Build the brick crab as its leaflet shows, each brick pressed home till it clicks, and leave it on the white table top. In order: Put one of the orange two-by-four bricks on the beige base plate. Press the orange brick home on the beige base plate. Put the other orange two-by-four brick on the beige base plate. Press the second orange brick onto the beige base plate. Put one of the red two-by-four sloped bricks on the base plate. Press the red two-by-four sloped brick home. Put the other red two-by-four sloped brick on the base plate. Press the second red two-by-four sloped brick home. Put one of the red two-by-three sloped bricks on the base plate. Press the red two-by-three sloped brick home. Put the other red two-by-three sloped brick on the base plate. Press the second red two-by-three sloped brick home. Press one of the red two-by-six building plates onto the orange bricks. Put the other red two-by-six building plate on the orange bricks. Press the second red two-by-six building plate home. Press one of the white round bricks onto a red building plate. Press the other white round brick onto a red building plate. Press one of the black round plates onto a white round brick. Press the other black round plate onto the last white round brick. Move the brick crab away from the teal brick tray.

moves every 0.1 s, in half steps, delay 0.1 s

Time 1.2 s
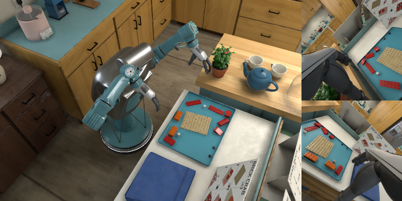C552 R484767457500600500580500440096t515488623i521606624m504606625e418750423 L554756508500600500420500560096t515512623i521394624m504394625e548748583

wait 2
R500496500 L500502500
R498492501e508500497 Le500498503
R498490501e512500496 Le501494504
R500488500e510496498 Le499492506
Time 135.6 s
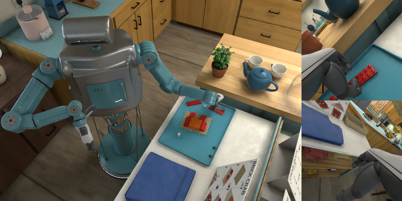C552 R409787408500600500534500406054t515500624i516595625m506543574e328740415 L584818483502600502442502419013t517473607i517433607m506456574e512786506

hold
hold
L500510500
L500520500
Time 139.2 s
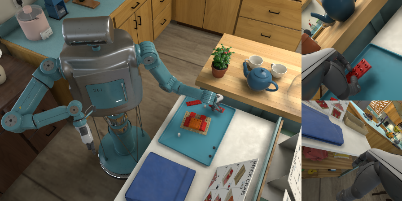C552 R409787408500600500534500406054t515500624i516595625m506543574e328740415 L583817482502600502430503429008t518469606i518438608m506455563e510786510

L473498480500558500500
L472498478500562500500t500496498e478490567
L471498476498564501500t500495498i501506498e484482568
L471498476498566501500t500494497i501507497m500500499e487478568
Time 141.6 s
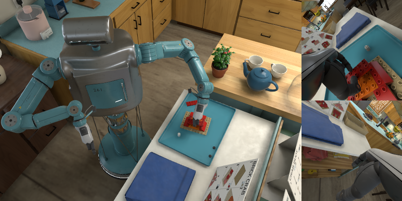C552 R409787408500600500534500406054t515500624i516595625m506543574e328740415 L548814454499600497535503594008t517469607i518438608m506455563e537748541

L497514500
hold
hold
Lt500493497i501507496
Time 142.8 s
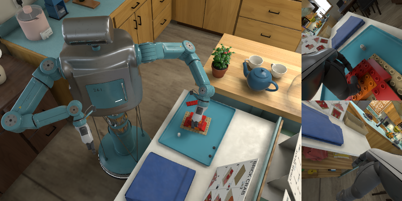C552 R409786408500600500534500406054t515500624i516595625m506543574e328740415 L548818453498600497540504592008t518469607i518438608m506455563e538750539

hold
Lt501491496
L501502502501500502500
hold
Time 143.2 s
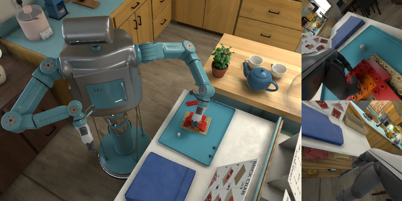C552 R408787408500600500534500406054t515500624i516595625m506543574e328740415 L548818453498600497540504592008t518469607i518438608m506455563e538750539

L500502503
hold
hold
hold
L498506501
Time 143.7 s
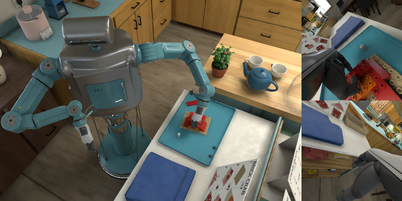C552 R409787408500600500534500406054t515500624i516595625m506543574e328740415 L548818453498600497540504592008t518469607i518438608m506455563e538750539

L500512503
L498516504
L499520506503500500500
L499524506
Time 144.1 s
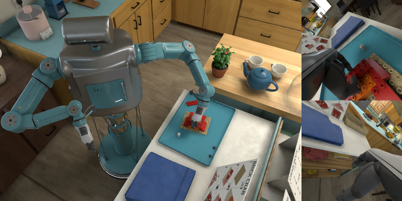C552 R408786408501600500534500406054t515500624i516595625m506543574e328740415 L548818453498600497540504592008t518469606i518437607m506455563e538750539

L497530507
L497534507
L499536508
hold
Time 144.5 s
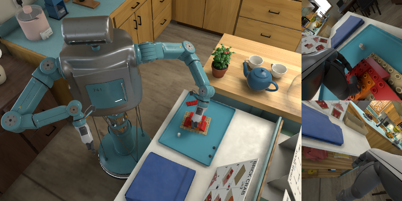C552 R408787408501600500534500406054t515500624i516595625m506543574e328740415 L548820453498600497540504592008t518469605i518437607m506455563e538751538

L497532507
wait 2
L497524507t500496499i501505499
L498514504t500500501i500501500
L500506503t500501500i500499500
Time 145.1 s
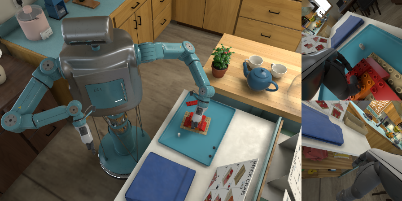C552 R408787408500600500534500406054t515500624i516595625m506543574e328740415 L548820453498600498540503592008t518469605i518437606m506455563e538751539

L498498501t500503500i500498500
L499496498t500503501
L499494498t500502500
Lt500501501i500499501m500501504
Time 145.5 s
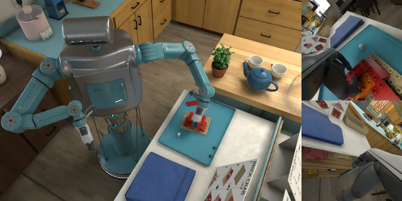C552 R408786408500600500534500406054t515500624i516595625m506543574e328740415 L548819453497600498540503592012t518472605i518435606m506455563e538750539

Lt500501501m500502507
Li499499501m500502507
Lm500500506
L501498502m500499505
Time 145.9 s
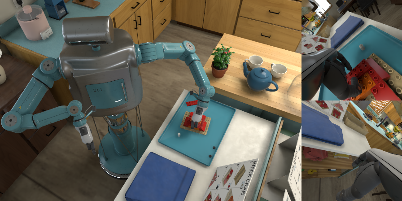C552 R409786408500600500534500406054t515500624i516595625m506543574e328740415 L548819453497600498540503592012t518472606i517434607m506458570e538750539

L502488506500496500500i500499500
L501478519500492500500t499501500
L504482551500482500500e458498552
L509492582500472500500e415524570
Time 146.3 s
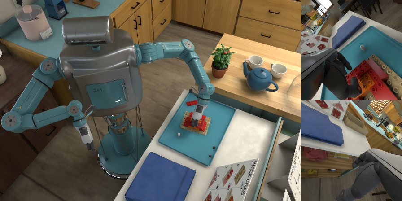C552 R409787407500600500534500406054t515500624i516595625m506543574e328740415 L548815458498600498534503594014t517473606i517433608m506457574e534749544

L510498601500464500500e381542571
L510500608500460497500e367546557
L509502611502460499500e370534545
L508502609502460499500e381526530
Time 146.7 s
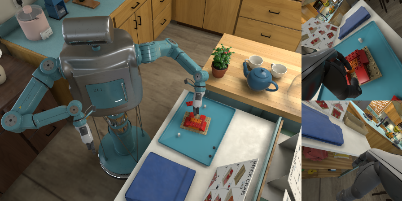C552 R408786408500600500534500406054t515500624i516595625m506543574e328740415 L550815481499600497506503600014t517473606i517433608m506457574e507758557

L508502602502462499500e403510522
L508502587502468499500e428496519
L506512557500480500500
L503524525500490500500
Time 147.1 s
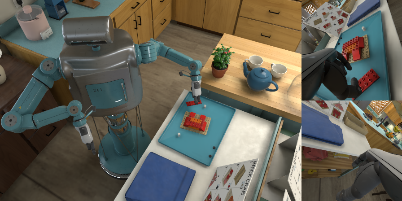C552 R408787408500600500534500406054t515500624i516595625m506543574e328740415 L552816499500600497484503599014t517473606i517433608m506457574e491758561

L502518503
L500508500
hold
L500500500
hold
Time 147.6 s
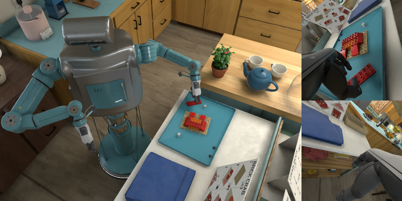C552 R409786408500600500534500406054t515500624i516595625m506543574e328740415 L552818500500600497482503598014t517473606i517433608m506457574e490759560

L502510499
L502520499
L500526500
L499526498
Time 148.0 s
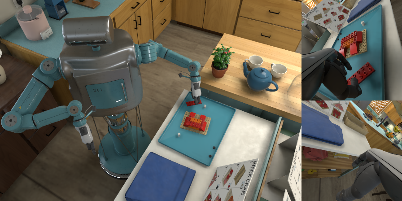C552 R409786408500600500534500406054t515500624i516595625m506543574e328740415 L552822500500600497482503598014t517473606i517433608m506457574e491761559

L499522498
L500518500
L500512500
L500504500
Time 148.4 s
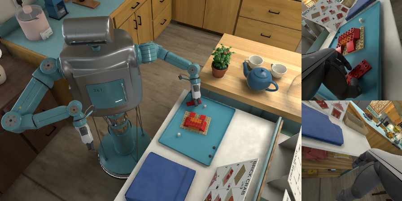C552 R409787408500600500534500406054t515500624i516595625m506543574e328740415 L552826499500600497482503598014t517473606i517433608m506457574e490762558

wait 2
Lt501495500i501505500
hold
Li500499500
Lt500500499i500502499
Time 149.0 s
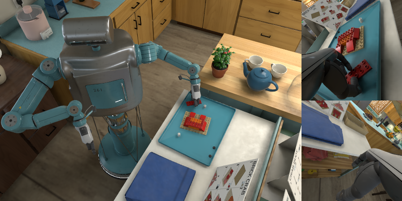C552 R408787408500600500534500406054t515500624i516595625m506543574e328740415 L552825499500600497482503598009t518470606i518436608m506457574e490762558

Lt500498498i500504498m500500498
Lt500498499m500500497
Lt501496499i501505498m500500497
Lt500498500i500503500m500500497
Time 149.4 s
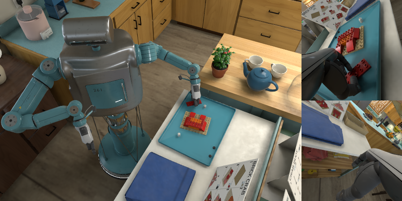C552 R409787408500600500534500406054t515500624i516595625m506543574e328740415 L552826499500600497482503598008t517469605i518437607m506456571e490762558

Lm500500497
Lt500497499i500504499m500500497
Lt501496498i501505498m500500497
L500494500t500495498i501506498m500500497
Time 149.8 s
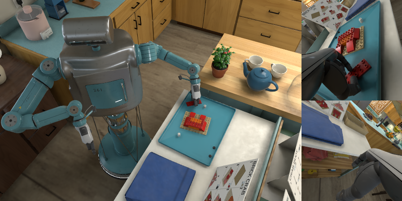C552 R408787408500600500534500406054t515500624i516595625m506543574e328740415 L552825499500600497482503598007t518469606i518437608m506456568e490762558

L500482500i501505498m500500497
L501474487500506500500t500497499i501504498m500500497
L499476467500514500500m500499498
L499478442500524500500
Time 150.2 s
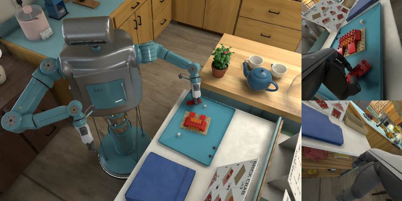C552 R408786408500600500534500406054t515500624i516595625m506543574e328740415 L552822498500600497485503599007t518469606i518437608m506456564e493761559

L497478419500534500500
L496476405500542500500
L495474396500544500500
L497474399500542500500
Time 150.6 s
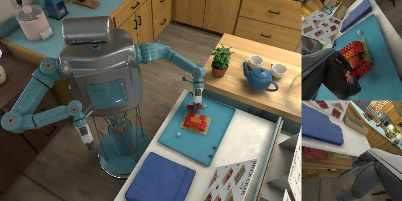C552 R409787408500600500534500406054t515500624i516595625m506543574e328740415 L551817480500600498511502599008t518469607i518438608m506455563e510762553

L498474406498540501500
L498486431498530501500
L498504460500518500500
L498512484t500496498
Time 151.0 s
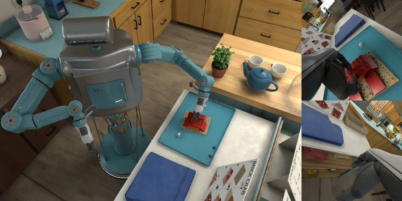C552 R409787407500600500534500406054t515500624i516595625m506543574e328740415 L551813463499600498536502593008t518469607i518438608m506455563e524762543

L499506496
hold
L500500500
hold
L500504500500502500500
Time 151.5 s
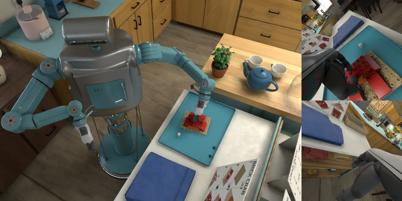C552 R409787408500600500534500406054t515500624i516595625m506543574e328740415 L551814462499600498537503593008t518469606i518437608m506455563e524763542

L500512497502504499500
L499516496503504500500
L499514496
L499510496
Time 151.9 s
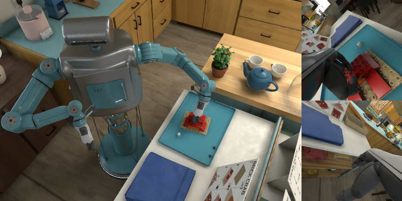C552 R409787408500600500534500406054t515500624i516595625m506543574e328740415 L551817461499600499539501592008t518469606i518437608m506455563e525763541

L499508498
L500506500
hold
Lm500499499
Lt501495498i501505498
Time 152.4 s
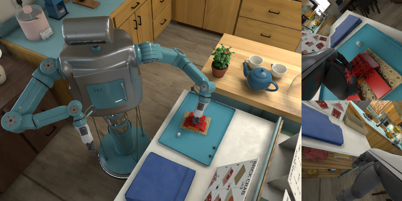C552 R408787408500600500534500406054t515500624i516595625m506543574e328740415 L551818461499600499539502592008t518469606i518437608m506454562e525764541

Lt501494497i501506497
L500504500t500493497i501507497
L500508503t500492496i501508496
L500512503
L500516503500500500500
L500520503t501492497
L498524504
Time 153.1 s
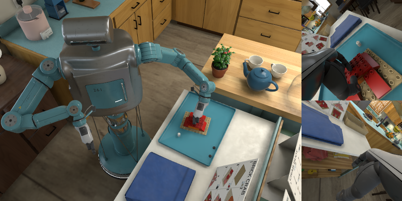C552 R408786408501600500534500406054t515500624i516595625m506543574e328740415 L551819461499600498539502592008t518469605i518437607m506454562e524764541

L498528504
L498530504
L498532504
hold
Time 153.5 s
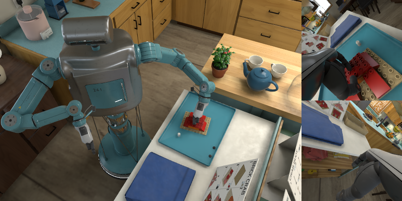C552 R408787408501600500534499406054t515500624i516595625m506543574e328740415 L551819461499600498539503592008t518469605i518436606m506454562e524764540

hold
L498522504t500496499i500505499
L498514501t500500501i500501500
L498506501t500501500i500499500
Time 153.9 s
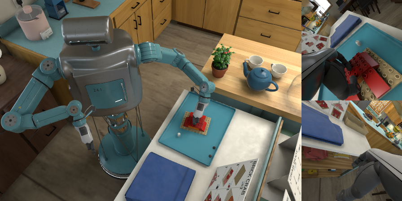C552 R408787408500600500534500406054t515500624i516595625m506543574e328740415 L551819461499600498539502592008t518469605i518436606m506454562e524764540

L500500500t500502500i500498500
L499496498
L499492498
L500484500t500502501i500500501m500501503
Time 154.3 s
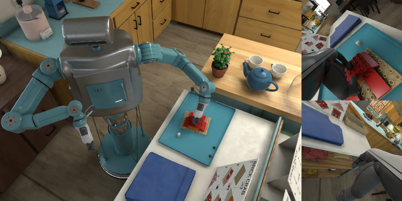C552 R408786408500600500534500406054t515500624i516595625m506543574e328740415 L550819461499600499539502592011t518471605i518435606m506454562e525764541

L501478502i500500501m500501505
L500484500i500499501m500500506
Li499499501m500500506
L500498500t499501501i499499501m500500505
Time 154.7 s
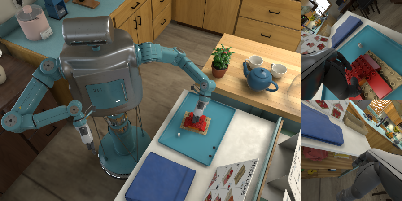C552 R409786408500600500534500406054t515500624i516595625m506543574e328740415 L550815461499600499539502592013t518472606i518434607m506455569e525763541

Lm500501505
Lt499503500i499497500m500500502
L500496500t499508501i499491500m500500502
L500490500t499511502i498487503m500500501
